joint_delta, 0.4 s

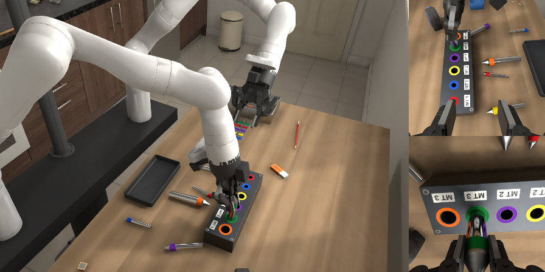R joints 19 44 -17 65 22 61 141, 653 -63 116, 24 -1 -97, 0 100 -1, 23. L joints -26 41 -39 76 -22 67 93, 591 157 211, 0 -71 -71, -100 0 0, 45. Camera 839 -599 767, -35 70 -62, 88 47 3

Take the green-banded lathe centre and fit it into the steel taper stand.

R500499500498500503500523
